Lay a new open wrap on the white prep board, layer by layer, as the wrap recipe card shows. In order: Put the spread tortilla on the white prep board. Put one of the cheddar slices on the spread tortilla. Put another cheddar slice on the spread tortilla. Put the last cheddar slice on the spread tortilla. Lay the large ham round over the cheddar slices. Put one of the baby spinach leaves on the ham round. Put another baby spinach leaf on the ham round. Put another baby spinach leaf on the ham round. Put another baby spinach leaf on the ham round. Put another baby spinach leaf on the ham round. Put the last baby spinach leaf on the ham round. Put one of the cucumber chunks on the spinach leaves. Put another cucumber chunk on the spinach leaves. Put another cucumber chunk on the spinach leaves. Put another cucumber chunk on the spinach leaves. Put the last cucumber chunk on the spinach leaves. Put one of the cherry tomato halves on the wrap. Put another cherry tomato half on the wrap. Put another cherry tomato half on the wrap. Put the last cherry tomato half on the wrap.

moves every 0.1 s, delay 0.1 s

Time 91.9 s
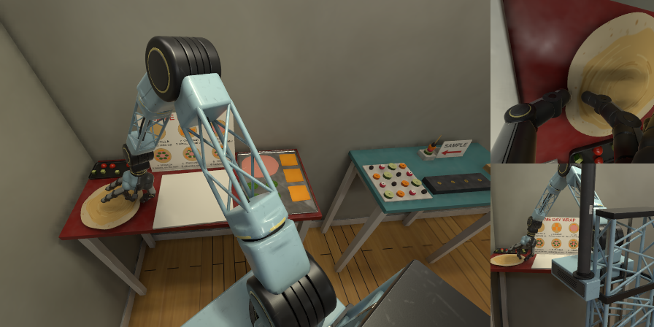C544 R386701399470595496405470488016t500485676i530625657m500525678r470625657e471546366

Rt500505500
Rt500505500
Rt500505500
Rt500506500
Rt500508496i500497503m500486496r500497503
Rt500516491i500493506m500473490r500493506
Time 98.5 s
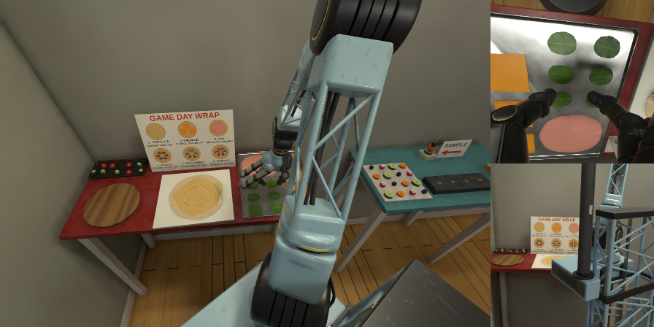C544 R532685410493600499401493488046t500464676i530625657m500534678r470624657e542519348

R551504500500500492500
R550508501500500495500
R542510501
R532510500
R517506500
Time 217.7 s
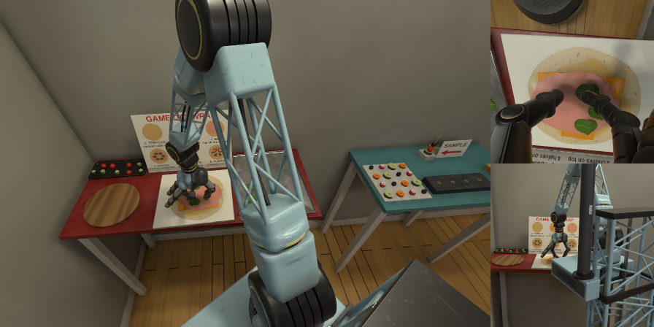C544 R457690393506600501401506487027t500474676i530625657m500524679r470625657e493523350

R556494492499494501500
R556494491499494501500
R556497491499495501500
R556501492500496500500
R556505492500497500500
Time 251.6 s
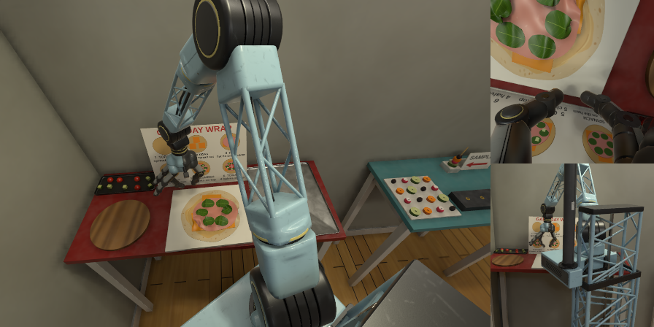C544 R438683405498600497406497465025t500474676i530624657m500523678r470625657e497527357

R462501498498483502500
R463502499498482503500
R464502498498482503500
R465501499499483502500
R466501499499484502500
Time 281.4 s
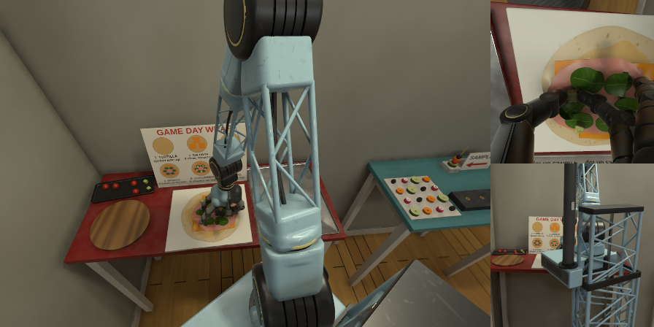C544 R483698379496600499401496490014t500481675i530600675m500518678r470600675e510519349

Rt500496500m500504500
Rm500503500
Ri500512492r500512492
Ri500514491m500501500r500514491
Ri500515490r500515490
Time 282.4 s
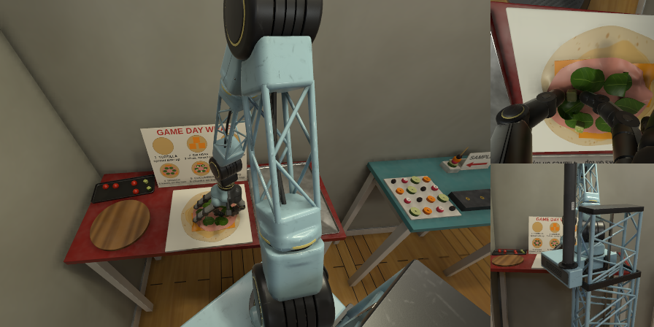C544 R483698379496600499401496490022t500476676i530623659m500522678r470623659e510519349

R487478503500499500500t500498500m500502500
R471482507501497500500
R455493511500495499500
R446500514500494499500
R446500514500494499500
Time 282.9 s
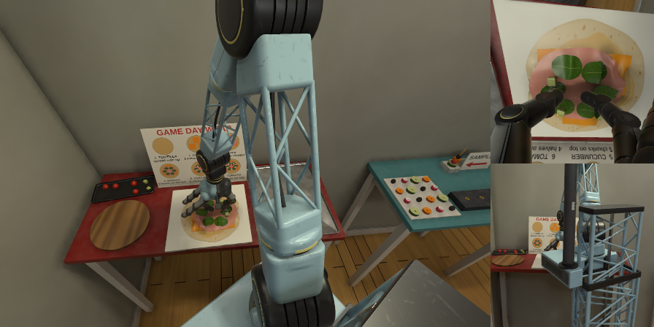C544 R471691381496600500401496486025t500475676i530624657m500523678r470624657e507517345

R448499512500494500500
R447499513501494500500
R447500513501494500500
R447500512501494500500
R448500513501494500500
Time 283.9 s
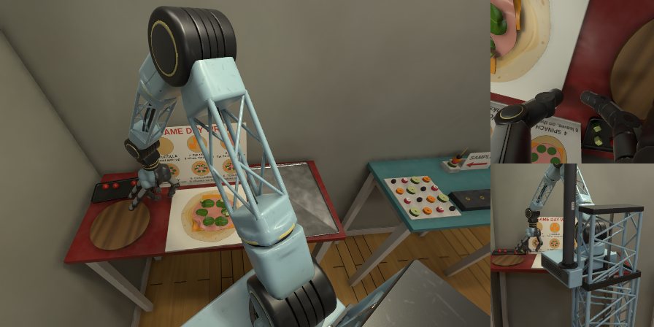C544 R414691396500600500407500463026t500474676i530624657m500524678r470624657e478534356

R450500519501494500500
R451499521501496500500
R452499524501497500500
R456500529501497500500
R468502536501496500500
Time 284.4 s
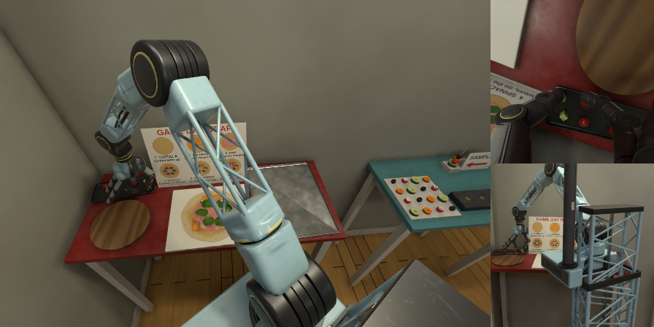C544 R386690407501600500411501454026t500474676i530624657m500524678r470624657e464548363

R482504540501496501500
R502506534
R516506523501499501500
R515503512
hold
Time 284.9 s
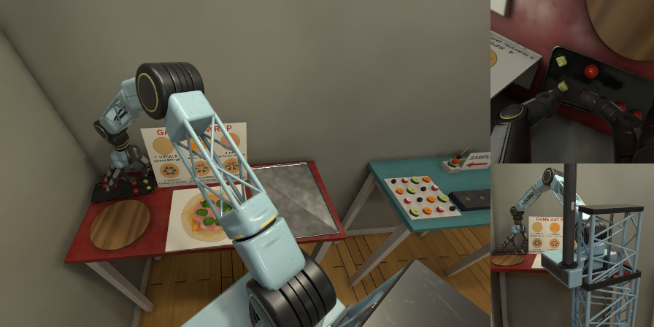C544 R380693424501600501414502449026t500474676i530624657m500524678r470624657e461560371

R501500500500500500500
hold
hold
R500501501499496499500
R500503501498491498500
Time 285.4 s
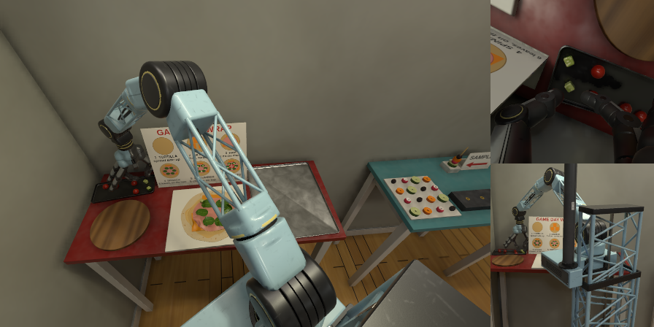C544 R382693425501600501414501449026t500474676i530624657m500524678r470624657e462559371

R501505502497487497500
R502506503496485497500
R501505502496484497500
R501506502497485497500
R500508501498490498500
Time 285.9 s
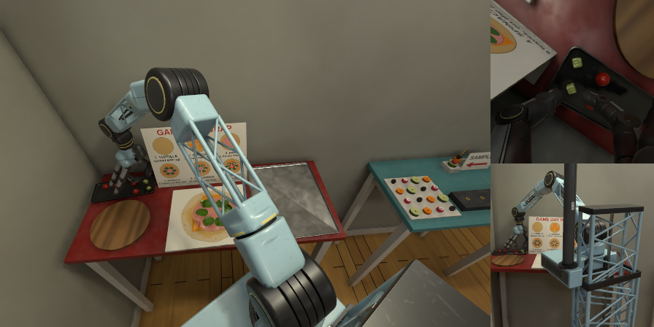C544 R382695426506600496429502430026t500474676i530624657m500524678r470624657e462565376

R500512500499495498500
R501515501499498499500
R500515501500499500500
R500510500
hold
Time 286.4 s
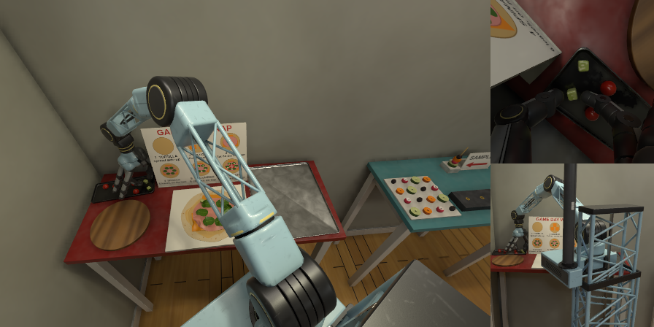C544 R383702426509599494437501423026t500474676i530624657m500524678r470624657e460571378

Rt500501500m500500501
Rt500504500m500497501
hold
Rt500504500m500496500
Rt500504500m500495500
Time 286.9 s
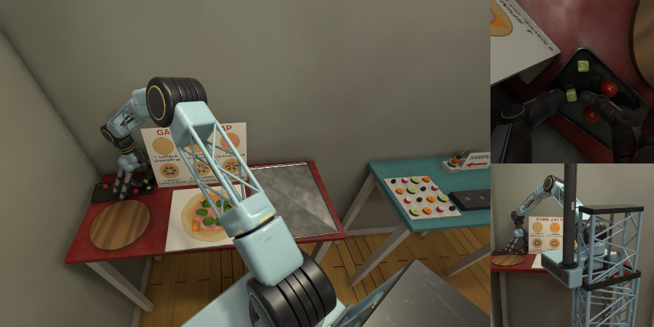C544 R382702426509599495437502423021t500477676i530624657m500521678r470624657e459571378

Rt500504500
Rt500504500m500496500
Rt500501500m500499500
Rt500503499i500499501m500494498r500499501
Rt500506498i500495504m500489496r500495504
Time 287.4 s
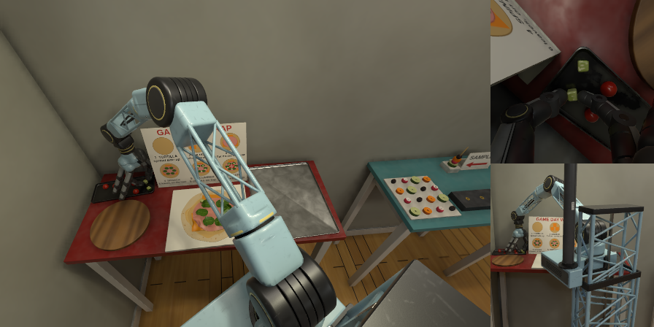C544 R382702426509599495437501423014t500481676i530624657m500518678r470624657e459571378

Rt500507497i500491507m500487495r500491507
Ri500492506r500492506
Rt500508497i500492506r500492506
Ri500492505m500488496r500492505
Ri500492505r500492505
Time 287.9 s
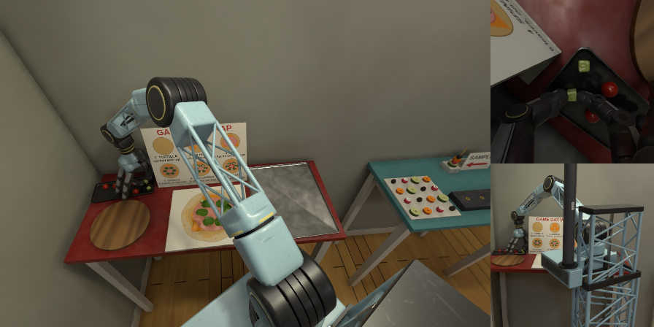C544 R382702426509599495437502423011t500482675i530615665m500516677r470615665e459571378

R500499500i500492505r500492505
R500489500i500492505r500492505
R500478498i500492505r500492505
R498475487i500492504r500492504
R496479474
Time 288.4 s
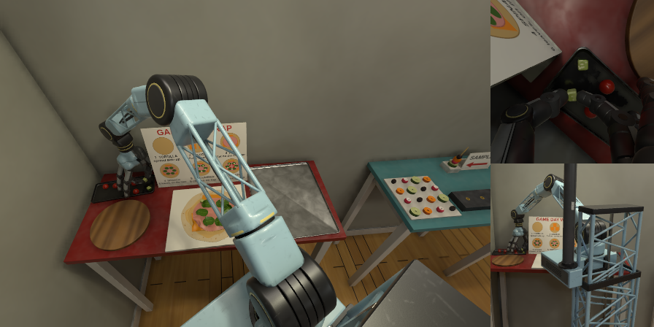C544 R382698426509599495437502423011t500482675i530602673m500516678r470602673e460569377

R498488461i500496502r500496502
R506495453
R521498455499502500500
R534497462499504501500
R543497469499505501500i500498500r500498500
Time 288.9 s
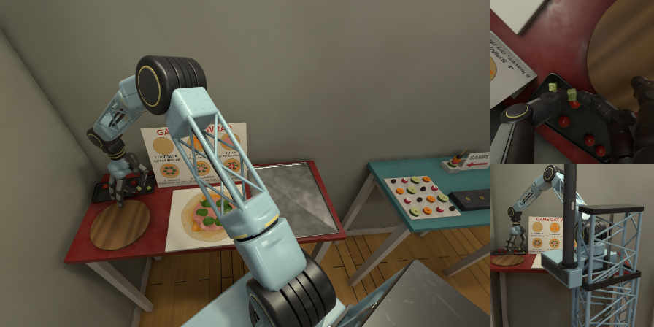C544 R386692406509599495436502423011t500482675i530596676m500516678r470596676e463554368

R547497472499504501500
R548497474498503501500
R549497476498503500500
R549497478499504500500
R548497478499505501500
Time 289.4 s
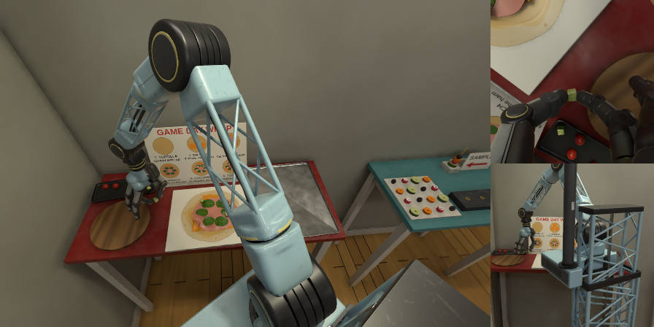C544 R410690391506600494431500428011t500482675i530594676m500516678r470594676e477537360

R550497479499505501500
R551497480499505500500
R550497480499505500500
R550497480499504501500
R551497481499504501500
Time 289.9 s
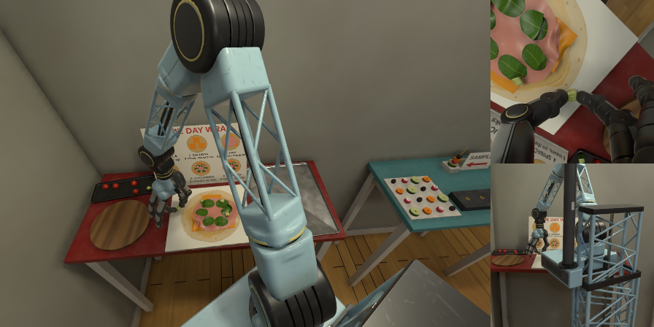C544 R437689379504600493424498435011t500482675i530594676m500516678r470594676e492525352

R551498482499504500500
R550498482499504500500
R546500482499504501500
R535508487499503500500
R520517493
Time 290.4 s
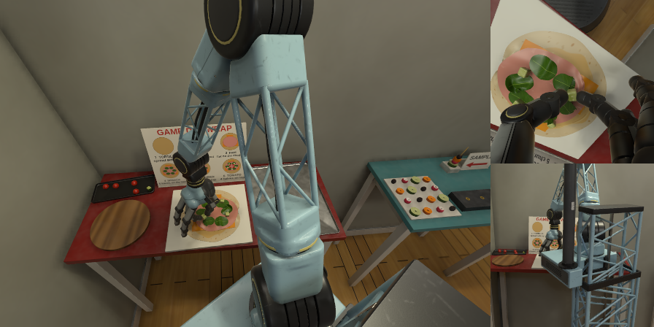C544 R463688370500600492419496441011t500482675i530594676m500516678r470594676e507517343

R507522497499501499500
R503521498t500505498m500491496
R501513500t500502499m500497499
Rt500499500m500501500
hold
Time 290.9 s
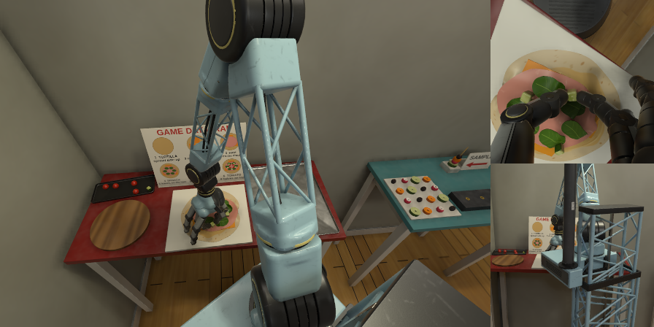C544 R469697367501600491418495443011t500482675i530594676m500516678r470594676e504521350

Rt500499500
Rt500499500m500501500
Rt500496500i500502499m500503500r500502499
Rt500496500m500504500
Rt500496500i500505498m500502500r500505498
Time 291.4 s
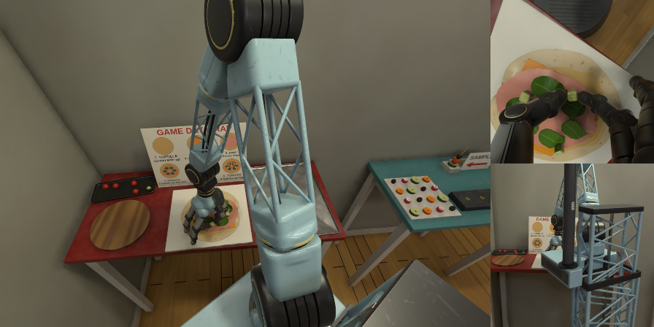C544 R469697367501600491418496442016t500480675i530594676m500519678r470594676e504521350

Rt500496500i500514493m500501500r500517491
Ri500517491m500501500r500520489
Rt500497501i500516490r500516490
Rt500500501i500514490r500513490
Ri500512491r500509492
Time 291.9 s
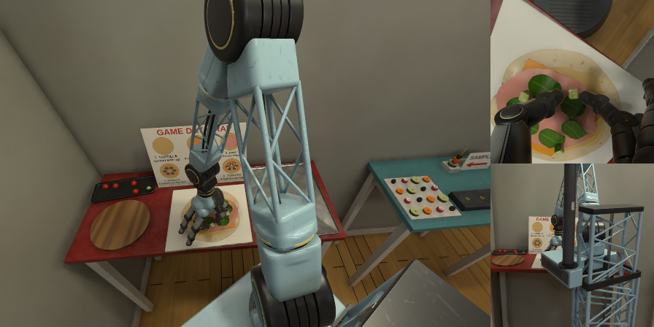C544 R469697367501600491418496442024t500475675i530612667m500522678r470614665e504521350

Rr500507494
Rt500501500i500504496
hold
R500498500i500501499
R497488501500501500500t500501500i500505496
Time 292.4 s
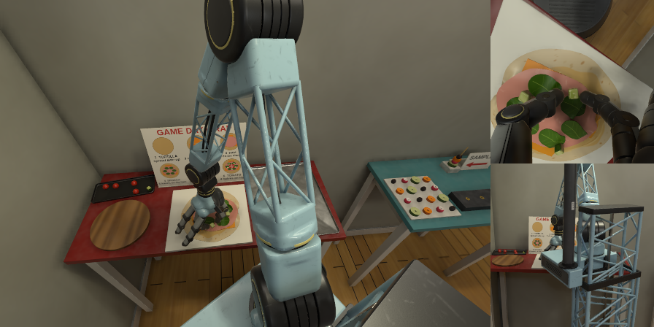C544 R469697367501600491418496442023t500475676i530621660m500522678r470624657e504521350

R491479504501503500500t500499500i500505496m500501500
R479482509501509500500
R467492514501514500500m500501500
R461498518501517499500
R460499518501518499500
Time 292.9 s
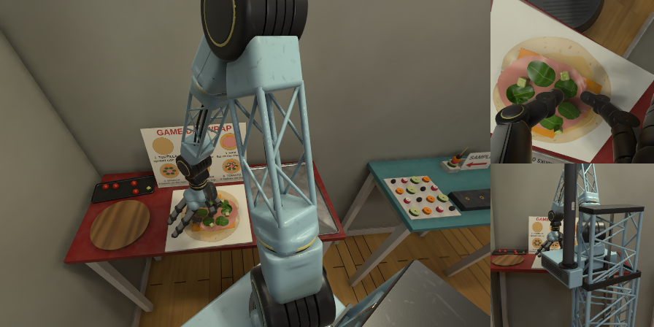C544 R460690371500600493412497453025t500475676i530624658m500523678r470624657e503518345

R460498517501518499500
R460499517502517499500
R460499518502517500500
R462498517502517500500
R465498518502517500500
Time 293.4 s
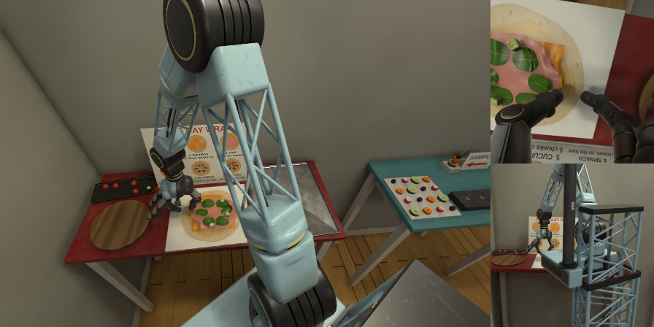C544 R439690381500600495401499485025t500474676i530623658m500523678r470624657e489523347

R466499516502517499500
R468499516502517499500
R470499517502517499500
R467499521502515500500
R462499526501512500500
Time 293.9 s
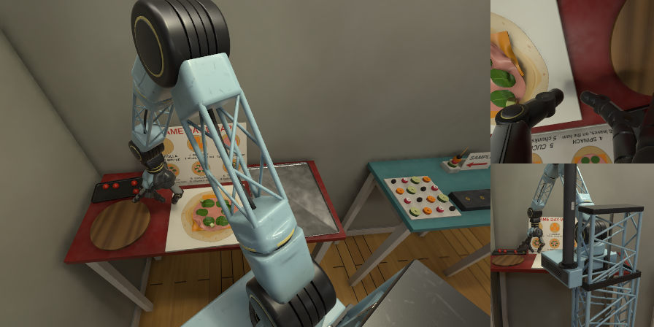C544 R421689390501600497402502517025t500474676i530623658m500523678r470624657e476529347

R462499532501511500500
R463500536502511500500
R464503537502510500500
R463507534501507500500
R468509528501504500500
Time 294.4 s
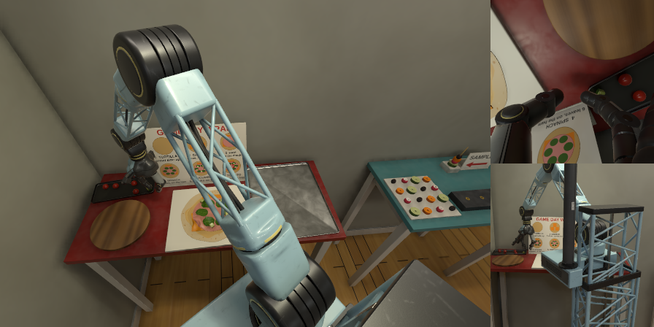C544 R400689407502600499408502538025t500474676i530623658m500523678r470624657e463541353

R475508519
R486504509
R495502503
hold
hold
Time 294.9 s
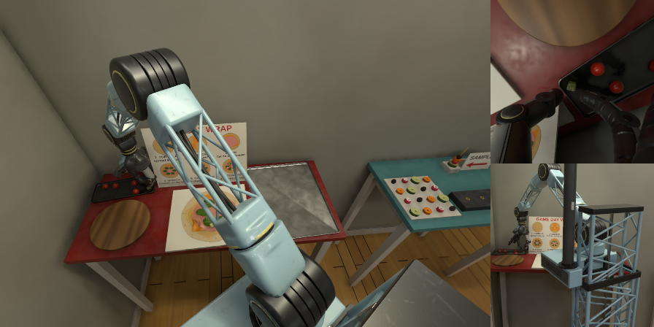C544 R390693416502600499409502542025t500474676i530623658m500523678r470624657e456550358

R501508500
R500515500
R500518501
R499514501
R495507502500500501500
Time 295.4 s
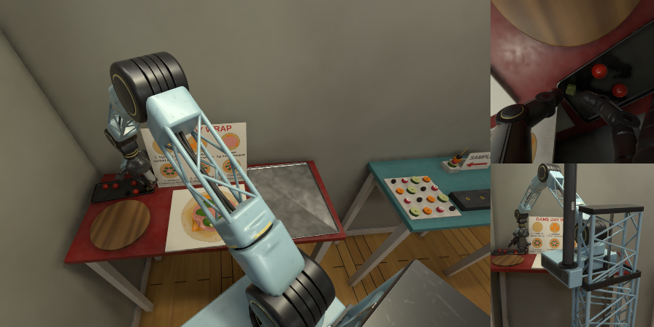C544 R389698416502600499409502541025t500474676i530623658m500523678r470624657e455553359

R490502504
R487501506
R487500506
hold
R498500501
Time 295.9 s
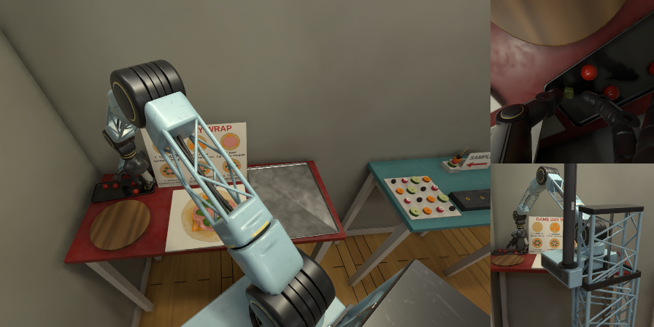C544 R384700418501600499409502541025t500474676i530623658m500523678r470624657e452557361

hold
R500500500
hold
hold
R503501499
R505503499
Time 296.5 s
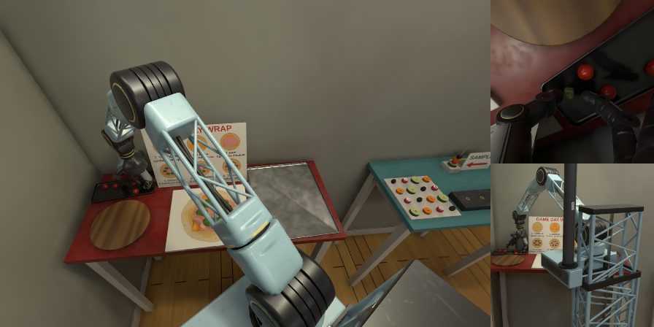C544 R384700419501600499409501541025t500474676i530623658m500523678r470624657e452558361

R504505499
R501506500
R499505500
hold
hold
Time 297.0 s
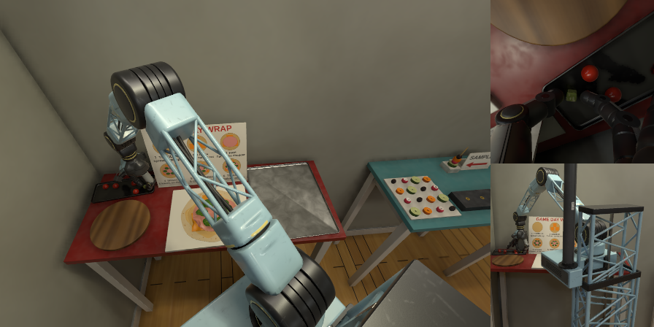C544 R385702418501600499409502541025t500474676i530623658m500523678r470624657e452558362

Rt500502500m500499500
Rt500506500m500495500
hold
Rt500506500m500495500
Rt500506500i500501499m500495500
Rt500506500m500495500
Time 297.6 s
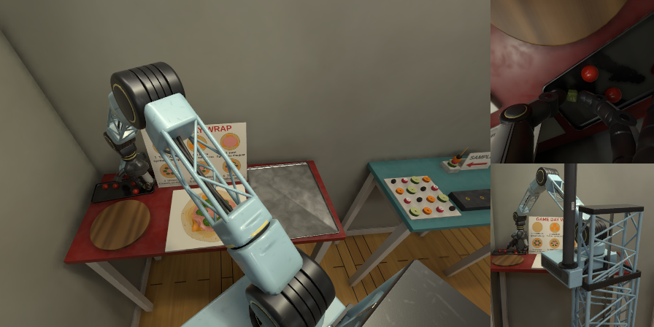C544 R385702418501600499409502541015t500479676i530623658m500518678r470624657e451558362

R500501500t500503499m500496499r500500501
Rt500505497i500499501m500492496r500496504
Rt500508496i500494505m500487494r500493506
Ri500491507r500493506
Rt500509497i500491507m500487495r500492506
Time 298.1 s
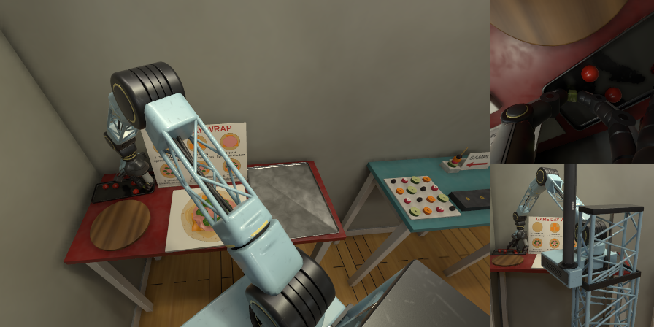C544 R385702418501600499409502541012t500481676i530619662m500516678r470620661e452558362

Rt500508497i500492506r500492506
Ri500492505r500492506
Ri500494504r500492505
Ri500495503r500492505
R500498500i500494503r500493504
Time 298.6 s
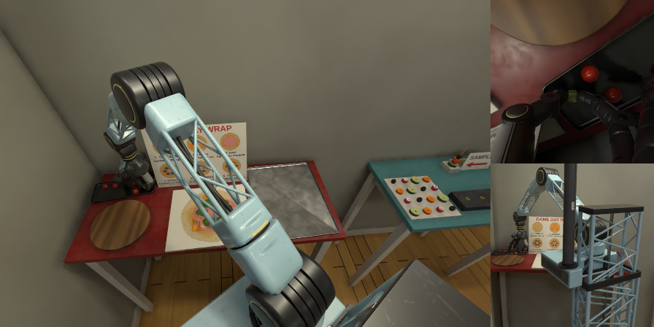C544 R385702418501600499409502541011t500482675i530607670m500516678r470608670e452558362

R500489500r500493504
R502478499i500496502r500494503
R511474492i500495502r500495502
R522478485
R534486477500500500500i500495502r500496502
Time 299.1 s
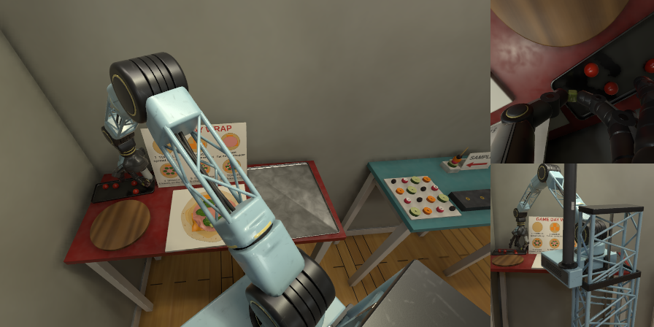C544 R388694416501600499409501541011t500482675i530599674m500516678r470598675e455553359

R541493472500500501500
R544497469500500501500
R544497469500500501500
R545497470
R546496471500500500500
